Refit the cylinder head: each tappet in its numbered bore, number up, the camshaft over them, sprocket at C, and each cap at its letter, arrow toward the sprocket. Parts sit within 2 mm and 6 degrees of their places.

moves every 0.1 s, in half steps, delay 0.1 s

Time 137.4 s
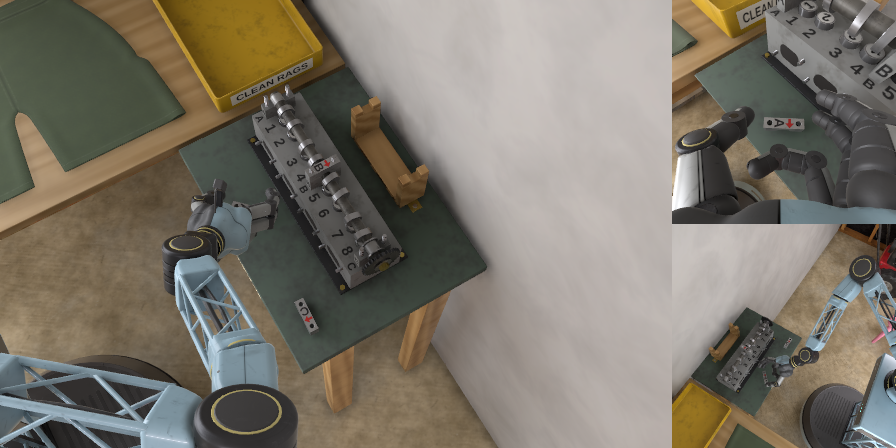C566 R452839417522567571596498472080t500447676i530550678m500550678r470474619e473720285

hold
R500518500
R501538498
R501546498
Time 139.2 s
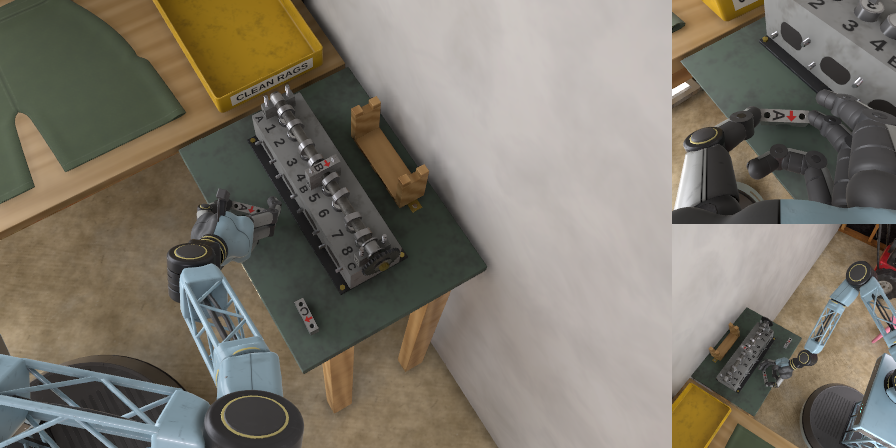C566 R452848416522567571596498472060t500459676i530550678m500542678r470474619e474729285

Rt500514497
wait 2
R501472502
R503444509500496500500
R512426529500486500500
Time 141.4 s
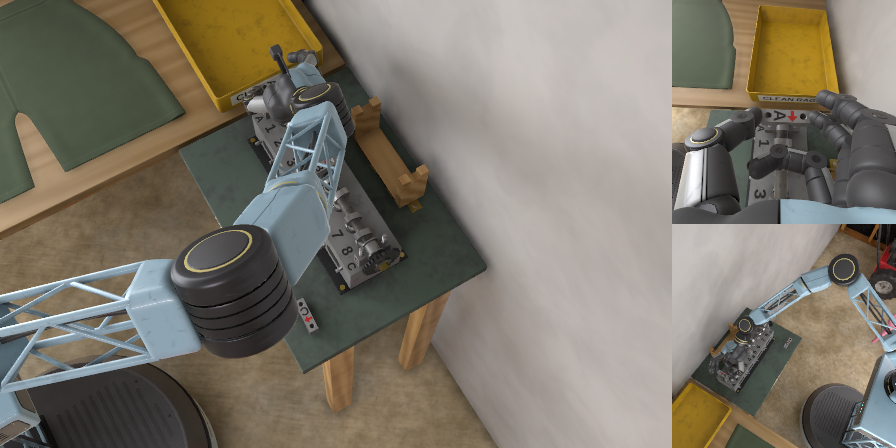C566 R470808465465566566588498548060t500460676i530550678m500543678r470474619e472698325

hold
hold
R498504499
R498508499
R498510501
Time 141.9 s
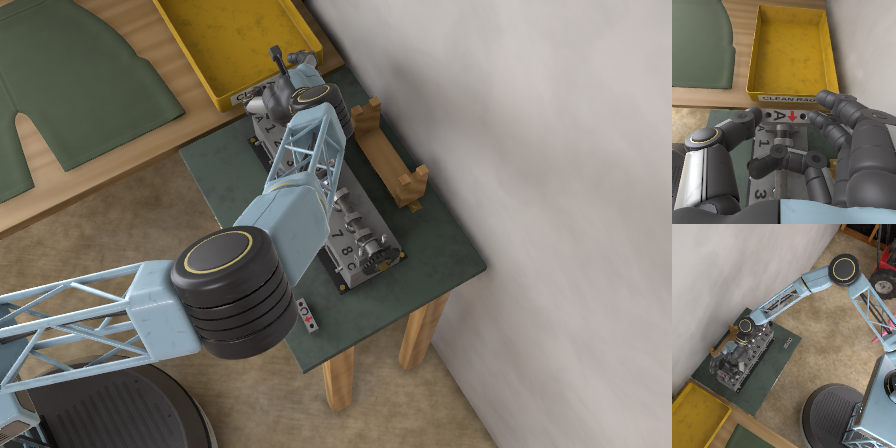C566 R470808465466566567588498547060t500460676i530550678m500543678r470474619e472699325

R500510500
R500510500
R500512500
R500512500
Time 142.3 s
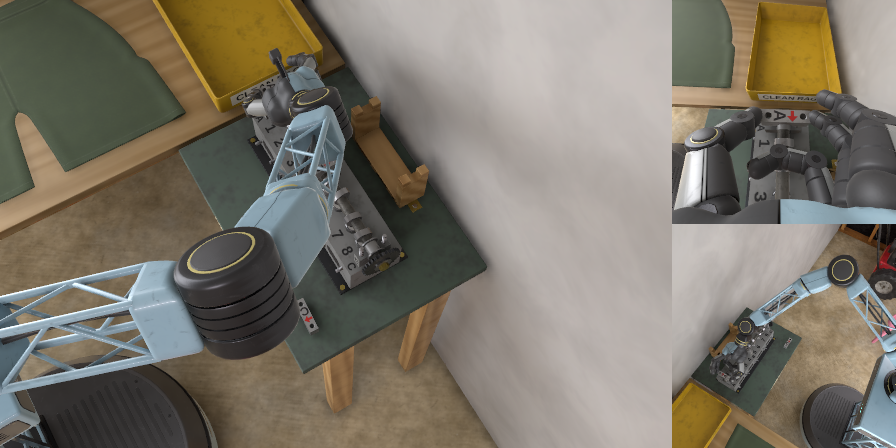C566 R470810465466566567588498547060t500460676i530550678m500543678r470474619e472700325

R500510500
R500510500
R500510500
R500512500
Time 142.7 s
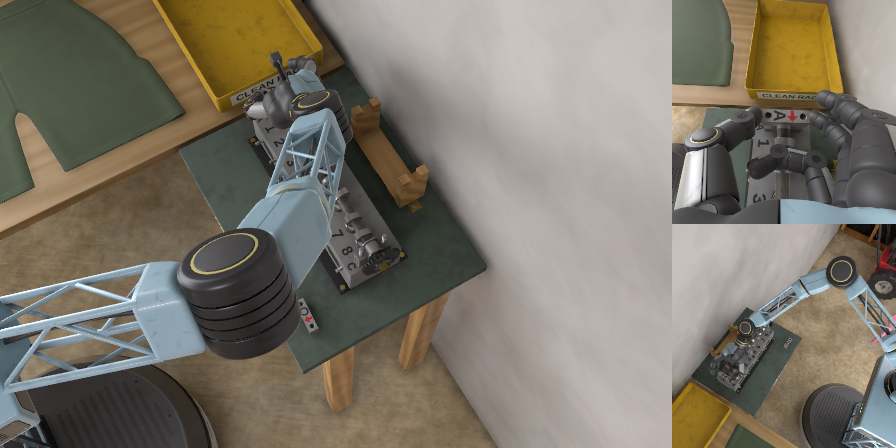C566 R470813465466566567588498547060t500460676i530550678m500543678r470474619e473702325

R500510500
R498510499
R500510500
R500512500
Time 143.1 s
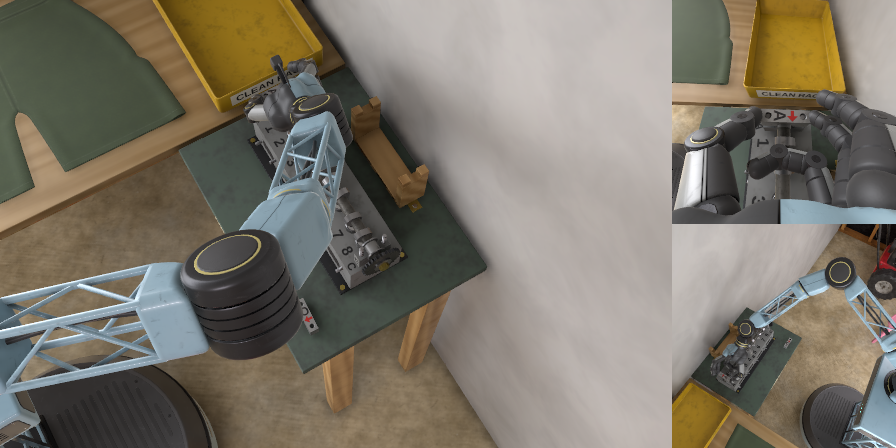C566 R470815465466566567588498547060t500460676i530550678m500543678r470474619e473704326

R500510500
R498510499
R500510500
hold
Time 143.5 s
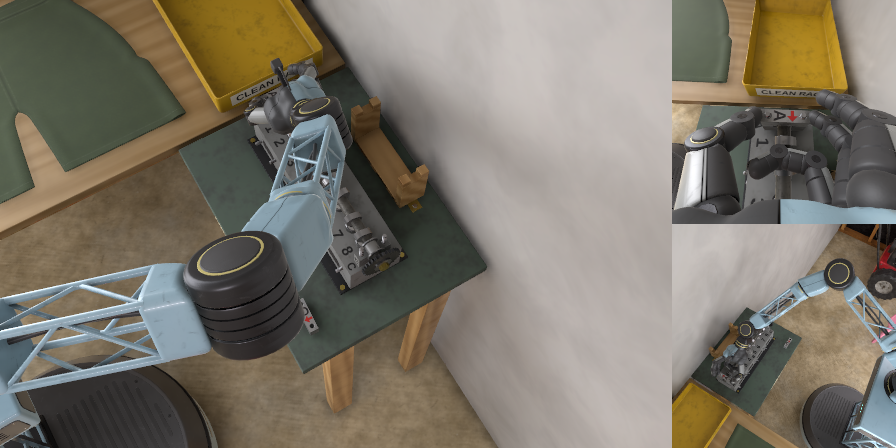C566 R470818465466566567588498547060t500460676i530550678m500543678r470474619e473706326

R500502500
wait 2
Rt500482500m500510500
Rt500476499m500514500
Rt500474499m500515500
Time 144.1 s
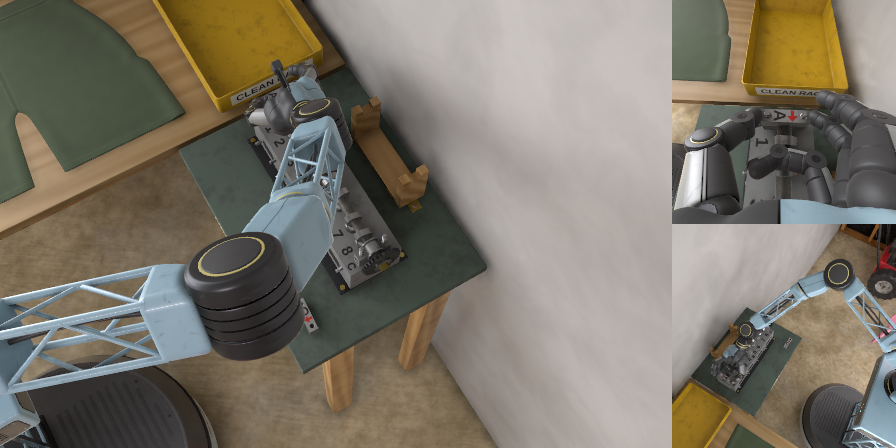C566 R470818465466566567588498547067t500455676i530550678m500545678r470474619e473706326

Rt500488499m500507500
Rt500502500m500498500
Rt500509501m500495500
Rt500509501m500495500
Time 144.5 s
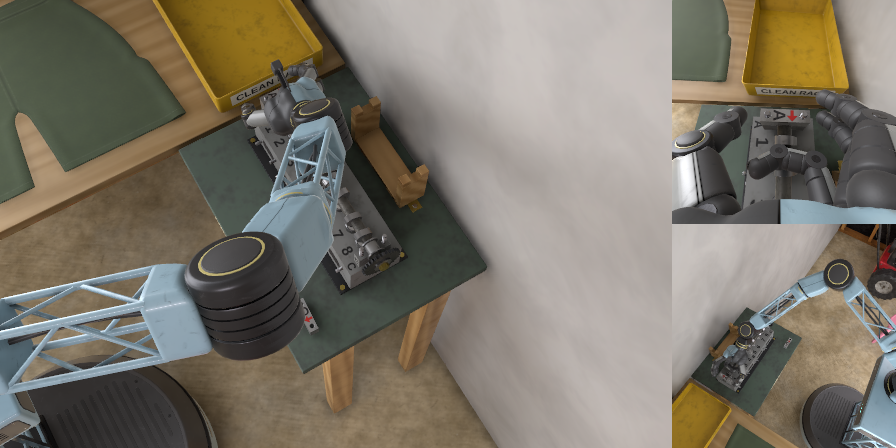C566 R470818465466566567588498547092t500439675i530550678m500554678r470474619e473706326

hold
hold
hold
hold
R500472500
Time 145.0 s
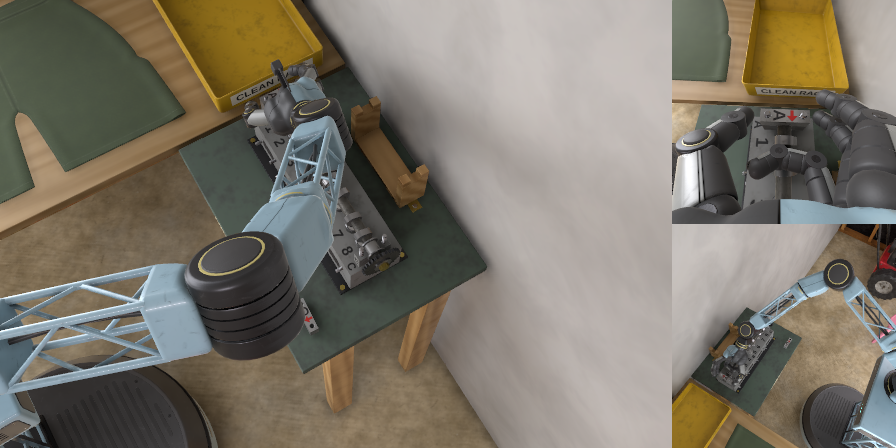C566 R470818465466566567588498547081t500446676i530550678m500551678r470474619e473706326

R501440498
R501410498
R499400496500502500500
R502406480500510500500
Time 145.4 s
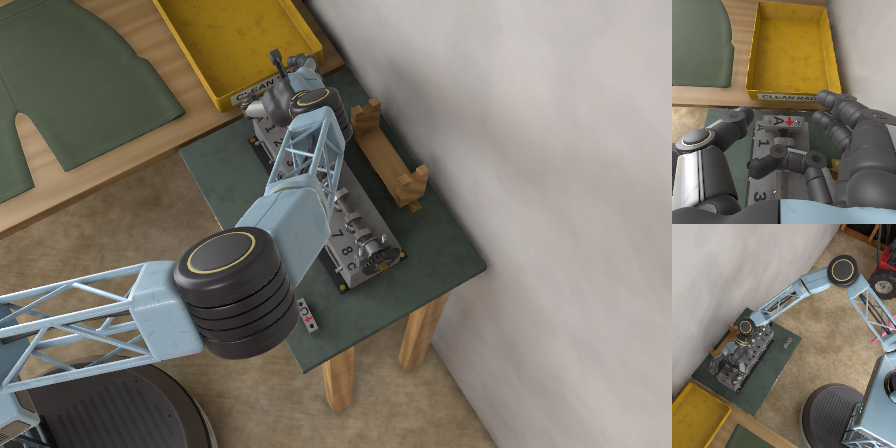C566 R470808465466566567588498547081t500447676i530550678m500551678r470474619e472698325

R504424457500518500500
R505466435501526502500
R507508421501534502500
R507534414500538500500
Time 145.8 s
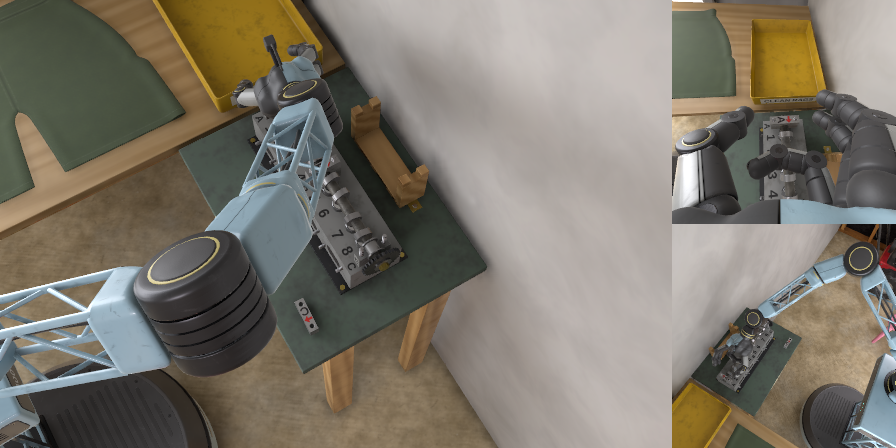C566 R471793457475566570593498536081t500447676i530550678m500551678r470474619e466682315

R507538414500538500500
R504540416500536500500
R507540414500536500500
R509538415500538500500
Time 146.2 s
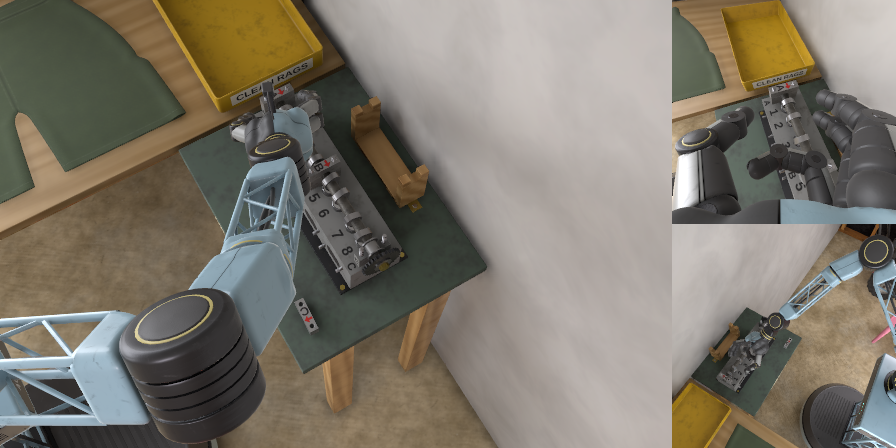C566 R473801437497566575600498506081t500447676i530550678m500551678r470474619e465682295

R506538416500538500500
R506538418500538500500
R508540419500538500500
R508538419498536501500
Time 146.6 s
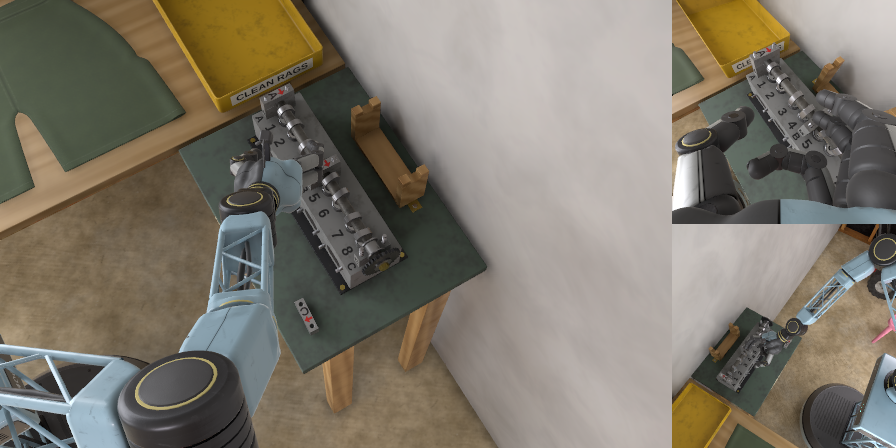C566 R475809420518566573598498478081t500447676i530550678m500551678r470474619e464687281

R506538418498536501500
R506538418500538500500
R506540418500538500500
R508538419500538500500
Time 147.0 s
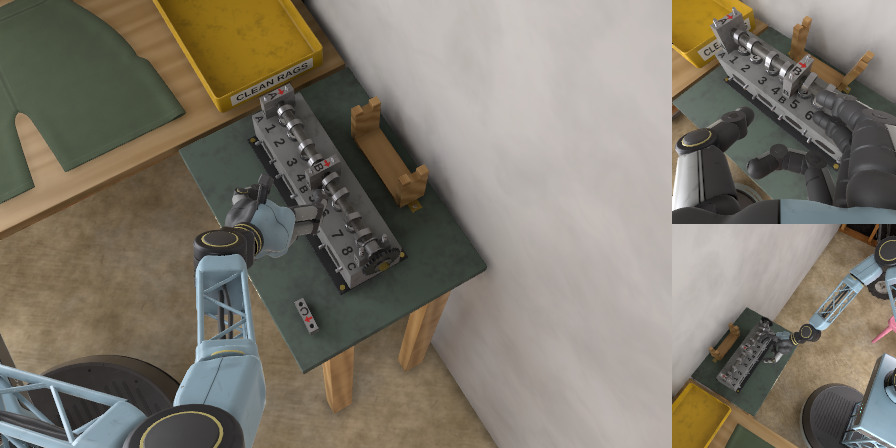C566 R477817402536566566588499453081t500447676i530550678m500551678r470474619e463696269

R509538421498538499500
R510540419498538499500
R510540419498538499500
R508540419500538500500
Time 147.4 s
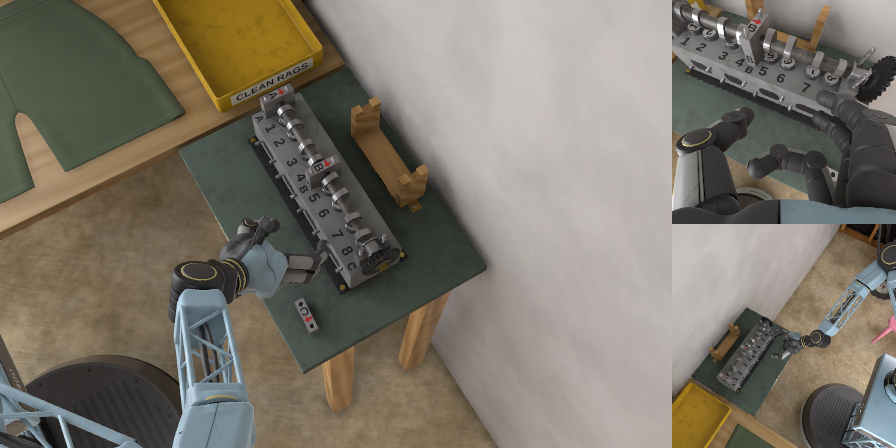C566 R479825384552567553572499431081t500447676i530550678m500551678r470474619e462706260

R507538421500538500500
R508536423500536500500
R508536431498534499500e494554471
R506536452498524499500e496554480
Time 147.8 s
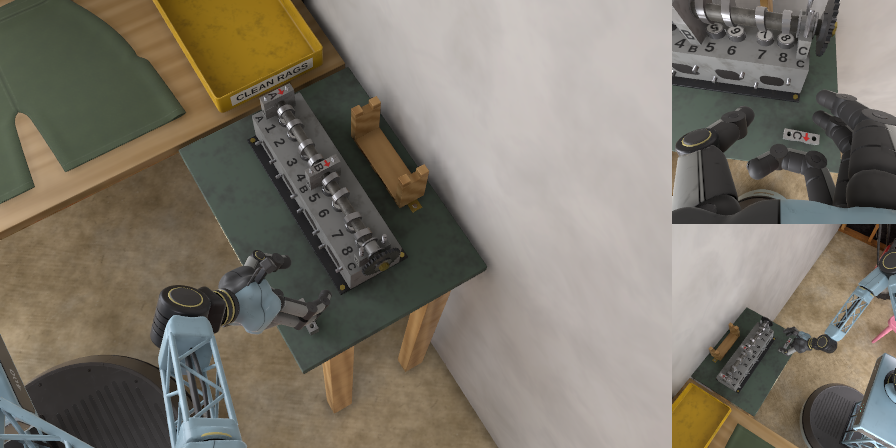C566 R481833367564567538552499414081t500447676i530550678m500551678r470474619e460718252

R504536474498514499500e500548492
R503524490e502526499
R501508498500502500500e503506505
Re501496502
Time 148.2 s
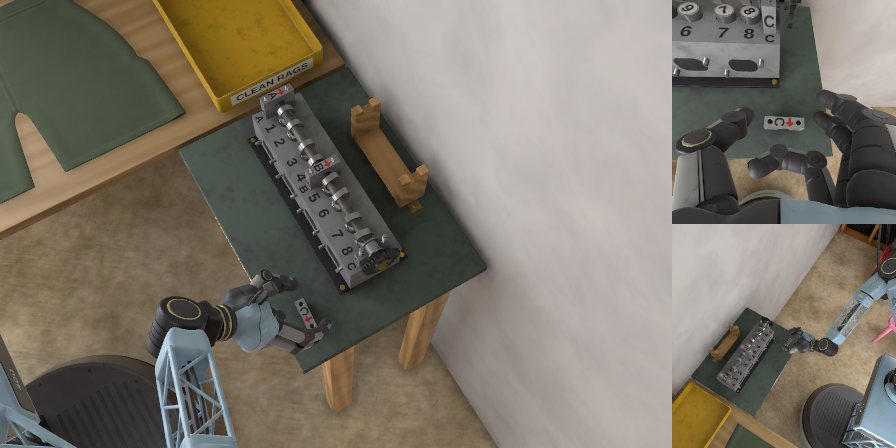C566 R481839362567567532544498410081t500447676i530550678m500551678r470474619e460724250

hold
R502504501
R502520501
R499536502
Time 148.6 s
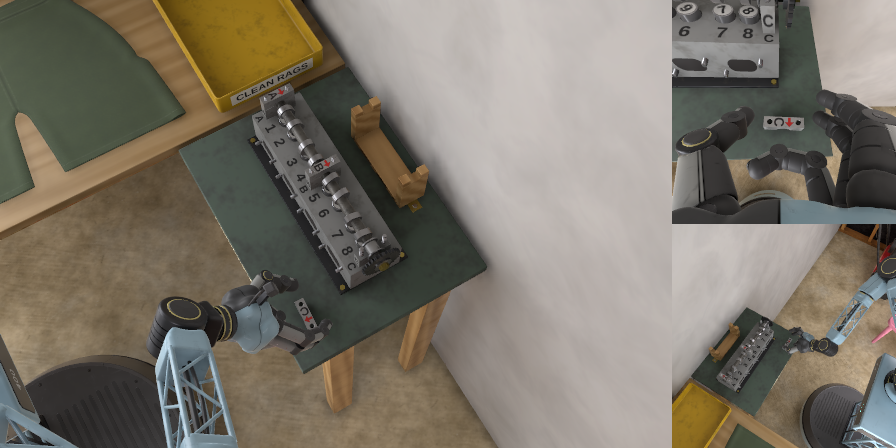C566 R482839362567567531543498410081t500447676i530550678m500551678r470474619e460725250

R499544502
R500540500
R501524498
hold
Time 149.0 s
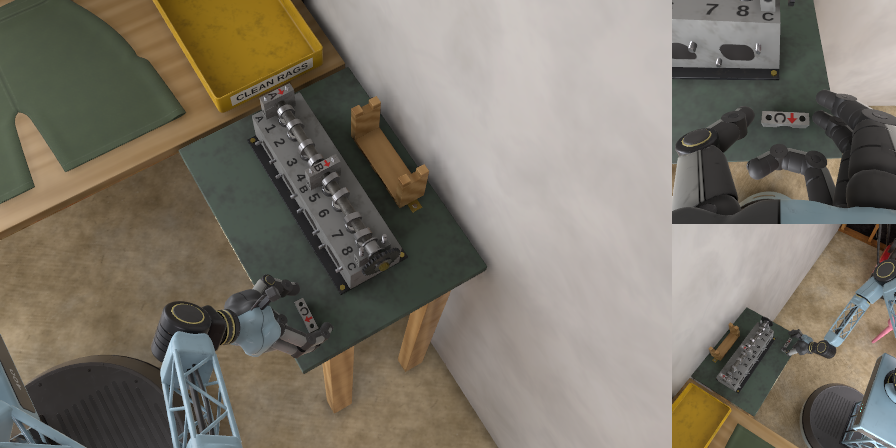C566 R482848362567567531543498410081t500447676i530550678m500551678r470474619e461732251

hold
hold
Rt500513500m500488500
hold
hold
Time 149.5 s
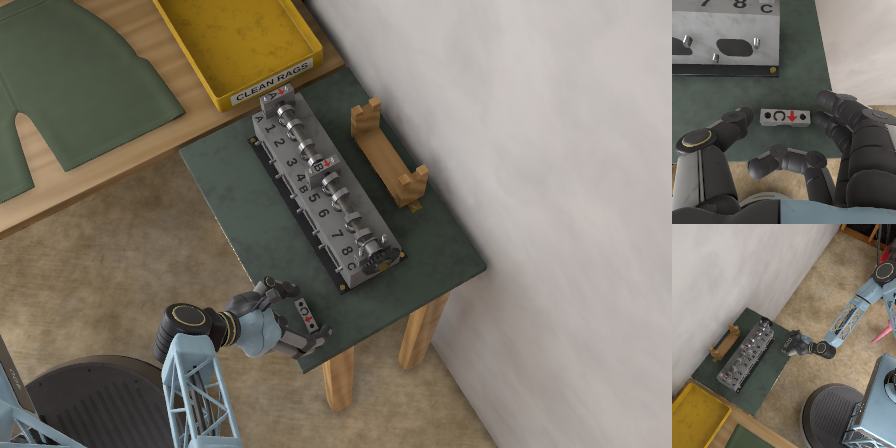C566 R482848362567567531543498410071t500451676i530550678m500546679r470474619e461732251

Rm500494500
Rt500506499m500493499
Rt500508498m500490498
Rt500510498m500488497
Rt500511497m500487497
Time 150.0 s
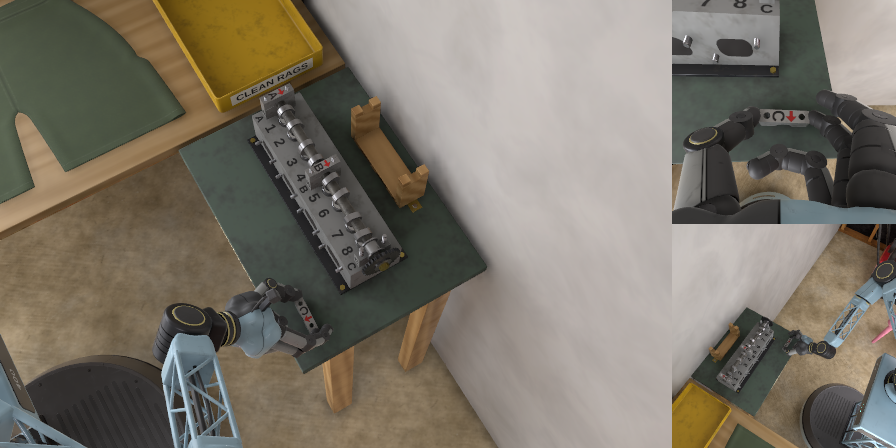C566 R482848362567567531543498410061t500458676i530550678m500542678r470474619e461732251

Rt500512498m500485497
Rt500513498m500484497
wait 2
R500470500
R500438500e494444492
R505410504500492500500e485408487
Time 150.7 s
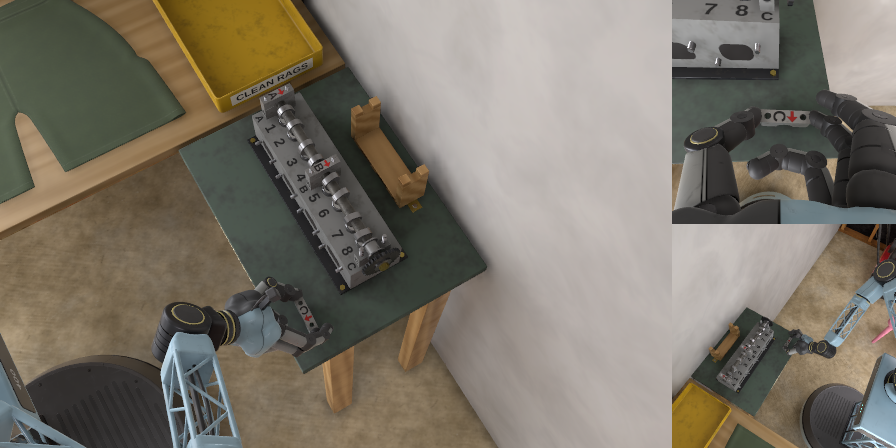C566 R482844362567567531543499410060t500459676i530550678m500542678r470474619e461730251

R512402508500484500500e477384485
R521414513500472500500
R525436516500464500500
R529454515500462500500
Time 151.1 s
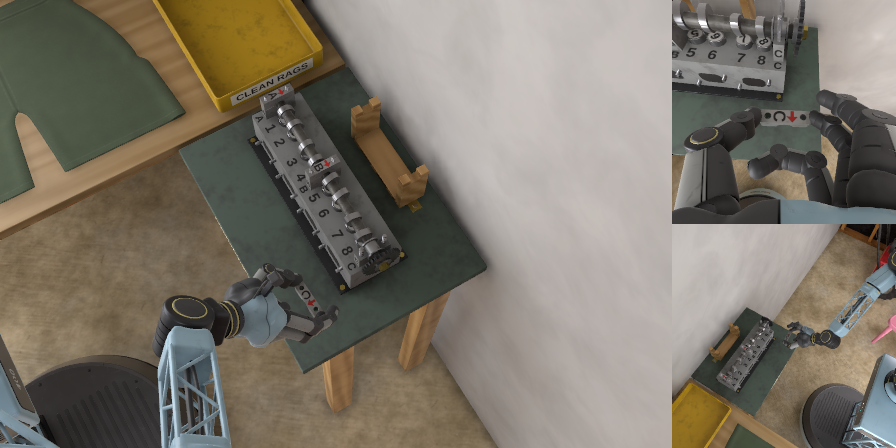C566 R485825364561567543559498419060t500459676i530550678m500542678r470474619e455703248

R529464515502460501500
R531470515502460501500
R531472515500460500500
R531474515500460500500
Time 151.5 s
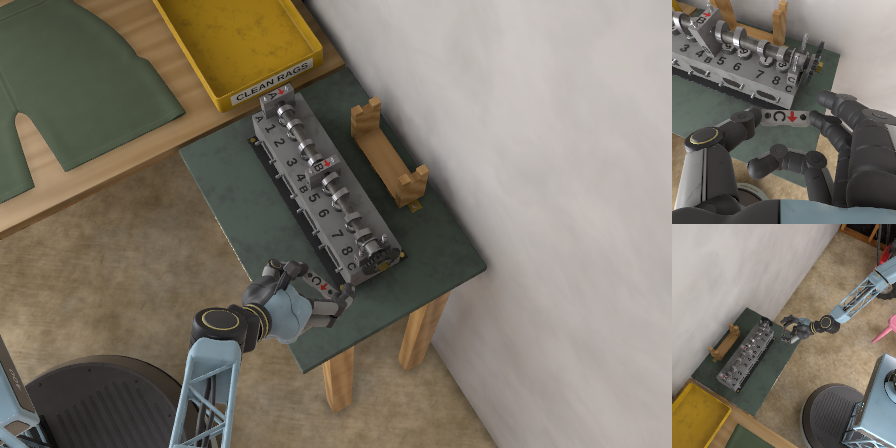C566 R490819368549567556576498436060t500459676i530550678m500542678r470474619e450693246

R530476517499460502500
R531476515500460500500
R532474518502460501500
R532476518502460501500
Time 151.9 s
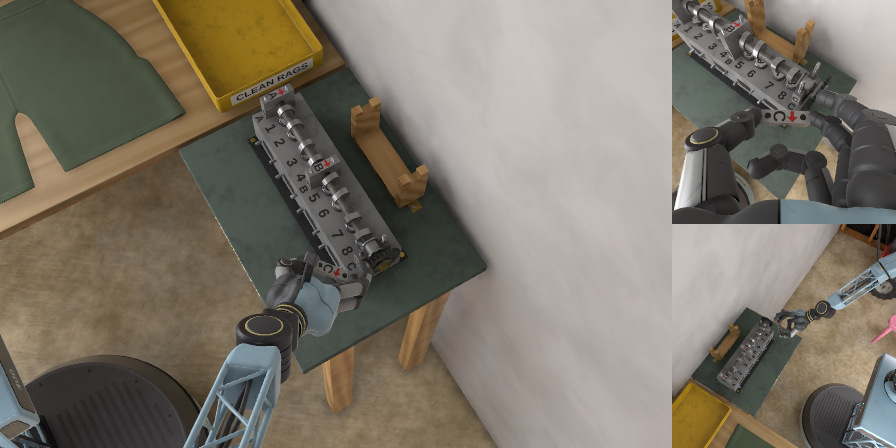C566 R496813372531567567592498460060t500459676i530550678m500542678r470474619e447687246

R532474518500460500500
R532476518500460500500
R532474520500462500500
R530474517500462500500
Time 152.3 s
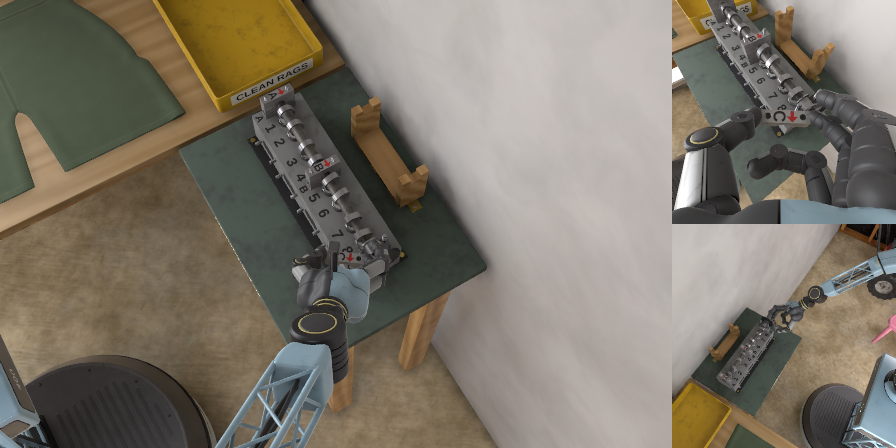C566 R503807376508567574600498491060t500459676i530550678m500542678r470474619e449690246

R530474519500462500500
R532476520499462502500
R531476522502462501500
R531480522502460501500
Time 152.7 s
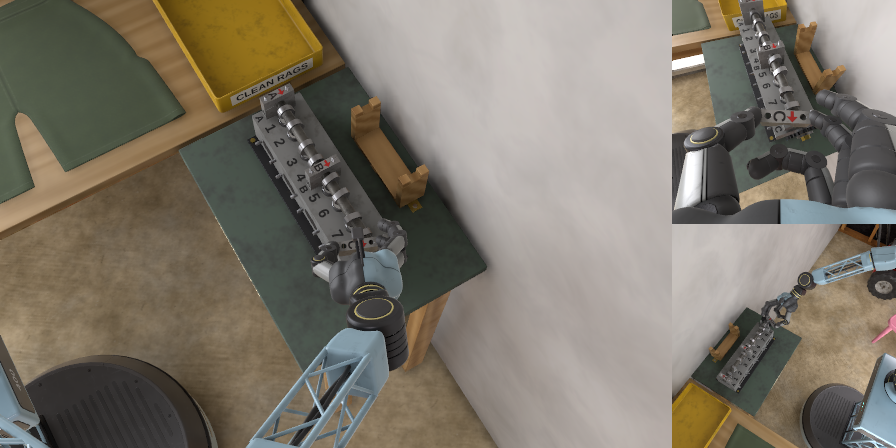C566 R509802380487567573598498519060t500459676i530550678m500542678r470474619e455696252

R529486521500462500500
R529504521500464500500
R525522520500468500500
R516538511500480500500
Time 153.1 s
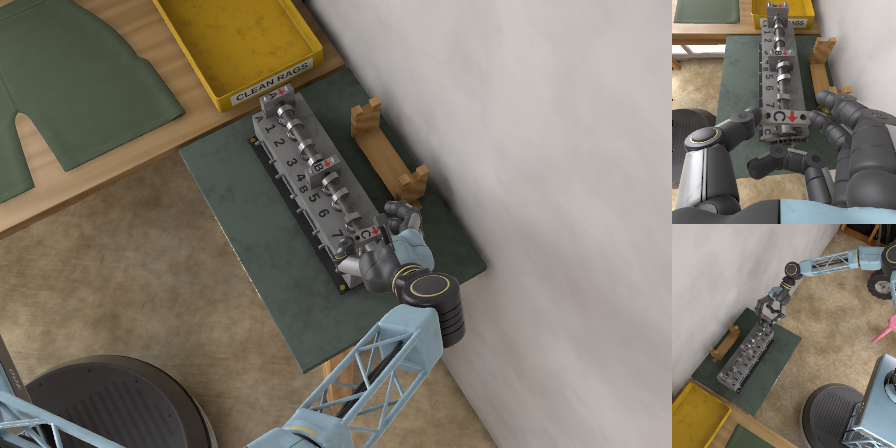C566 R515802384468567567590498544060t500459676i530550678m500542678r470474619e464705263

R507542504500492500500
R500526500
hold
R499500502498500499500
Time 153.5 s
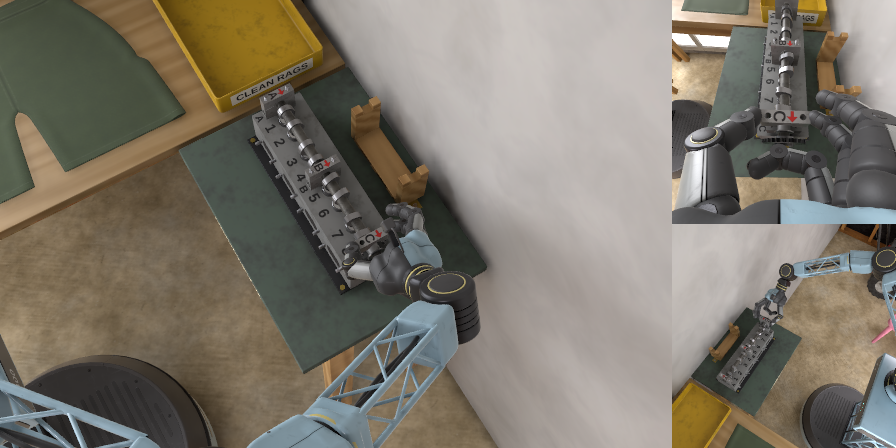C566 R515808385465566566588498548060t500459676i530550678m500542678r470474619e466710266

hold
hold
hold
R500504500
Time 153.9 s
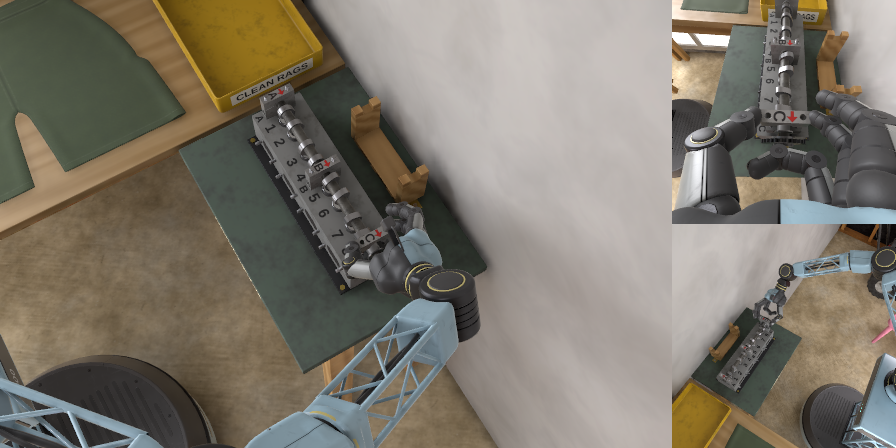C566 R515808385465567566588499548060t500459676i530550678m500542678r470474619e466710266

R499508502
R499510502
R499510502
R500510500
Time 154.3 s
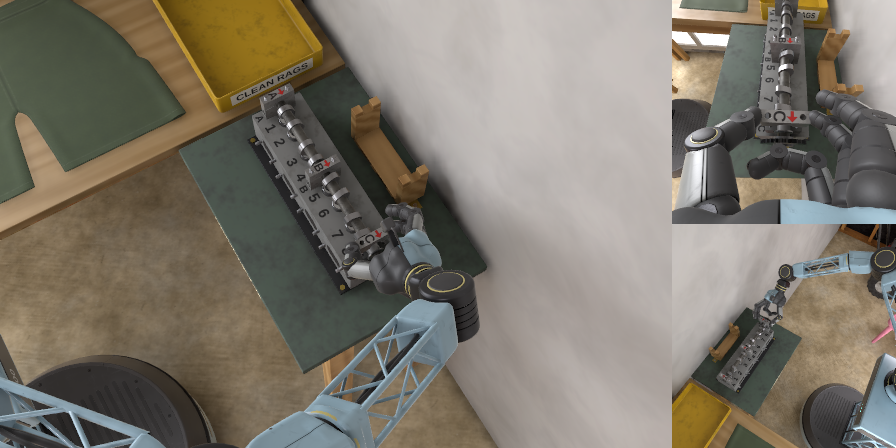C566 R515810385465567566588499548060t500459676i530550678m500542678r470474619e466711267

R500510500
R500510500
R500510500
R500512500
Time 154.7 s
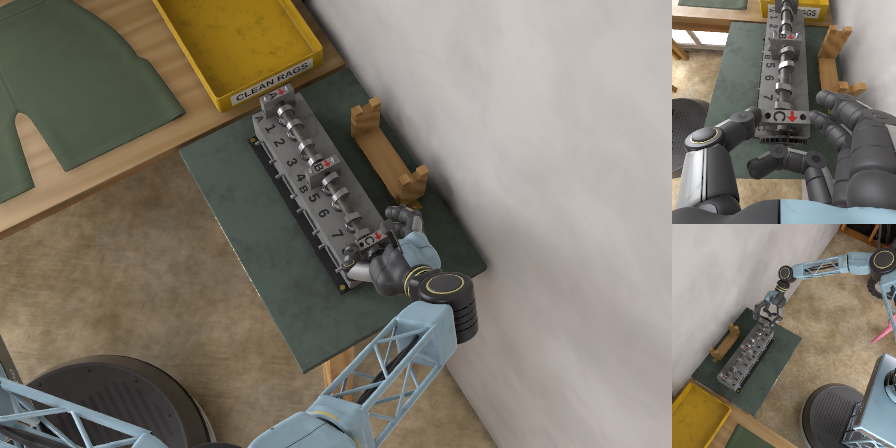C566 R515812385465567566588499548060t500459676i530550678m500542678r470474619e467712267

R500512500
R500510500
R500510500
R500510500
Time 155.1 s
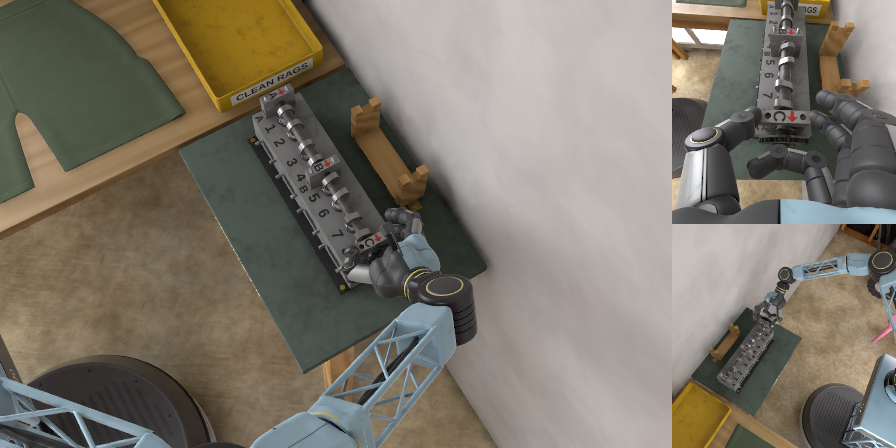C566 R515815385465567566588499548060t500459676i530550678m500542678r470474619e467714267

R500510500
R500510500
R500510500
R500510500
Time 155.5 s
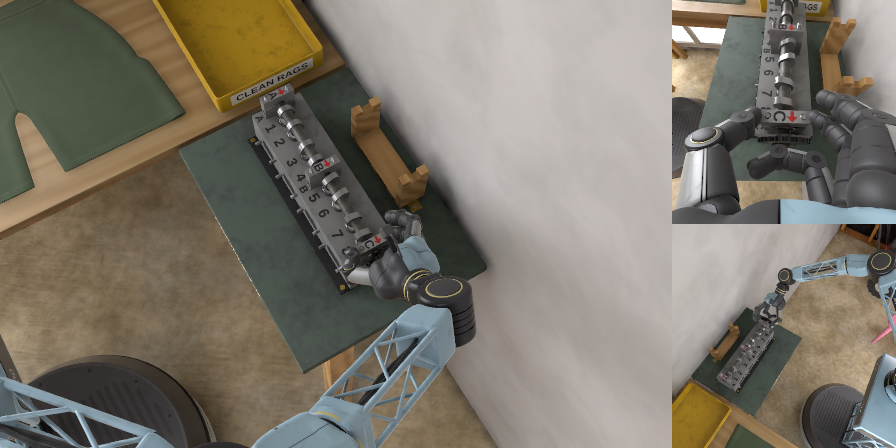C566 R515817385465567566588499548060t500459676i530550678m500542678r470474619e467715268

R500510500
R498506499
hold
hold
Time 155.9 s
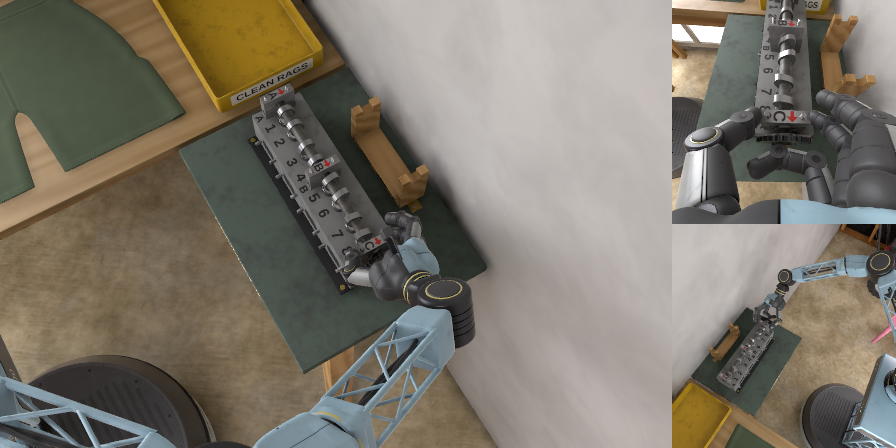C566 R515818385465567566588499548060t500459676i530550678m500543678r470474619e468716268

R500502500
Rt500487500m500509500
Rt500477499m500514500
Rt500475499m500515500
Rt500485499m500509500
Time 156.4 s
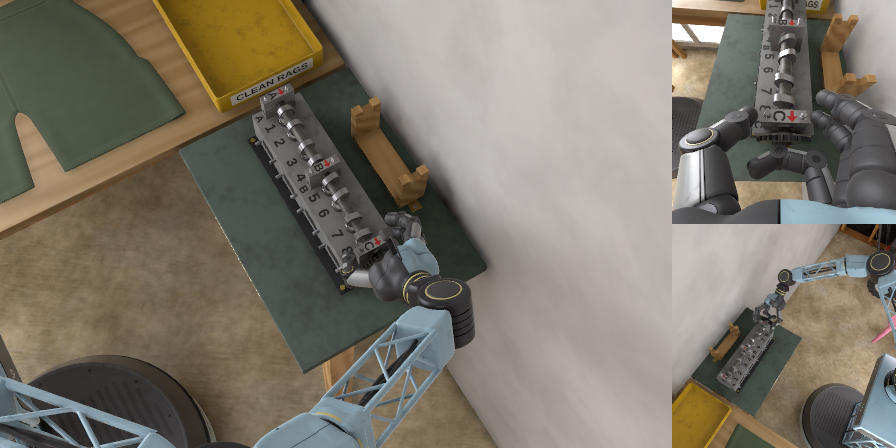C566 R515819385465567566588499548081t500447676i530550678m500551678r470474619e468716268

Rt500501500m500499500
Rt500508501m500495500
Rt500509501
Rm500497500
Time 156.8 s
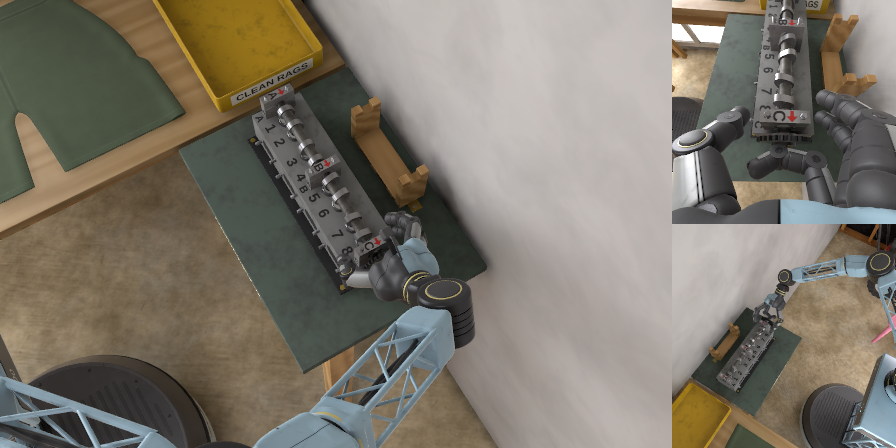C566 R515819385465567566588499548085t500444676i530550678m500552678r470474619e468716268

hold
hold
hold
R496474499502502501500
R488450498502504501500e485470475
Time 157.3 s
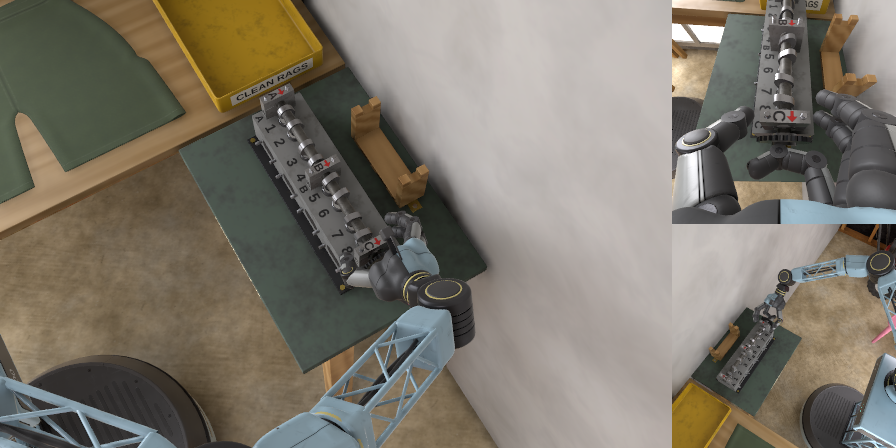C566 R515817385465567566588499547082t500447676i530550678m500551678r470474619e467715267

R464436494504514501500
R440440492506524502500
R424448490508530502500
R419456490508532502500
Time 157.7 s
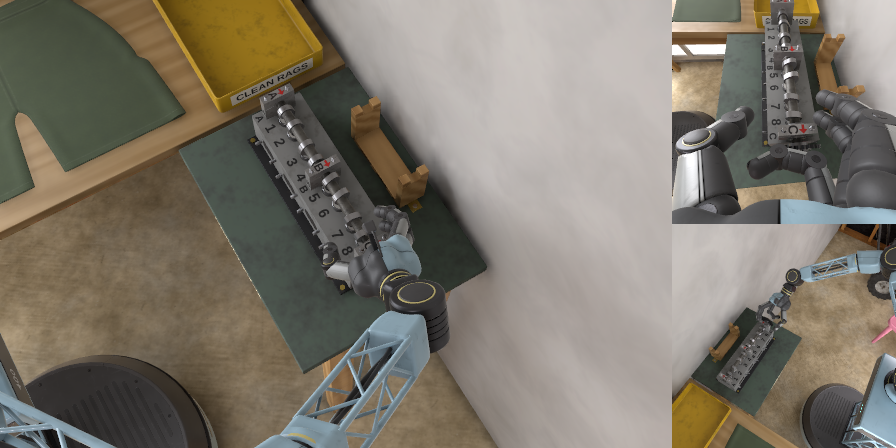C566 R505805384475564573594498534081t500447676i530550678m500551678r470474619e459703255

R419460490509534505500
R419462490509534505500
R424464490508532502500
R431468492508528502500
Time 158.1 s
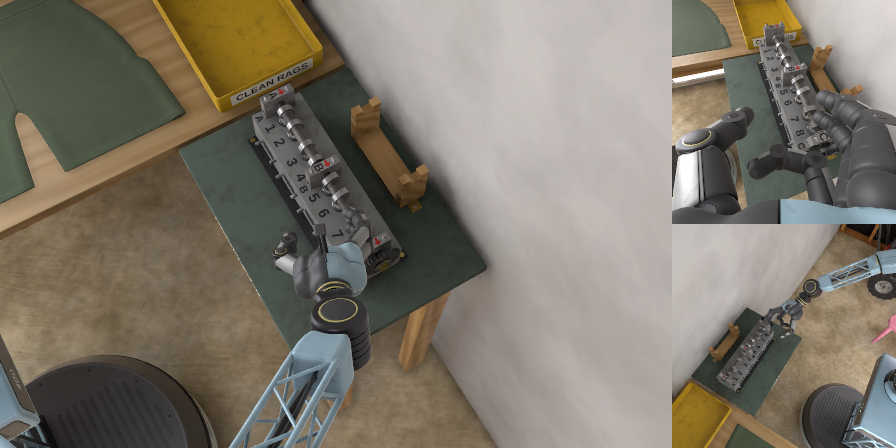C566 R489797382493560580600499509081t500447676i530550678m500551678r470474619e447693241

R445474494508520502500
R462482495506514502500
R482490499
hold
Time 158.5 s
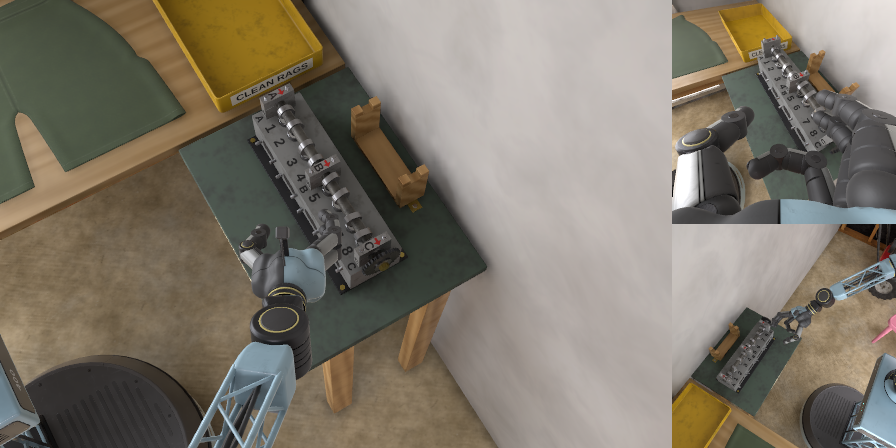C566 R480792381502557582600499497081t500447676i530550678m500551678r470474619e440690235

R499500502
hold
R500500500500500500500
hold
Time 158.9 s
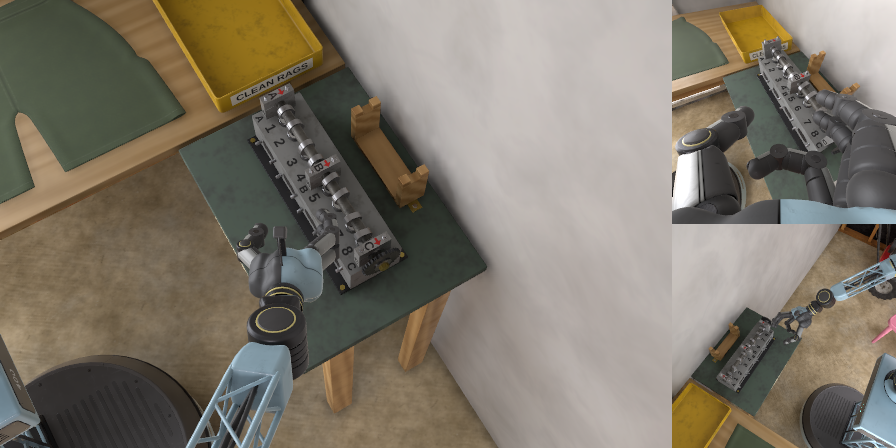C566 R480792381502557582600500498081t500447676i530550678m500551678r470474619e440690235

hold
hold
hold
hold
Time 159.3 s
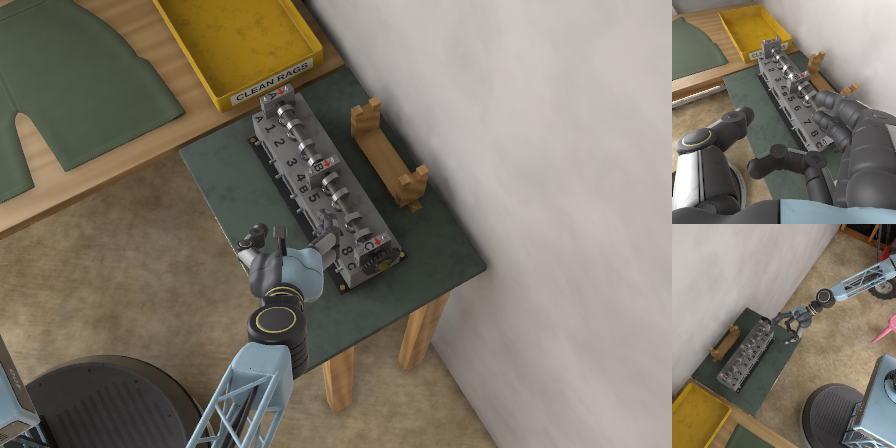C566 R480792381502557582600500498081t500447676i530550678m500551678r470474619e440690235

hold
hold
hold
hold
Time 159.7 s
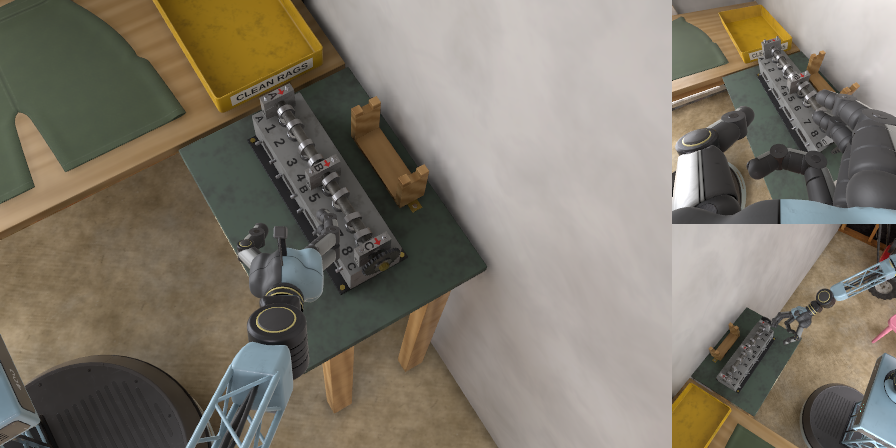C566 R480792381502557582600500498081t500447676i530550678m500551678r470474619e440690235

done
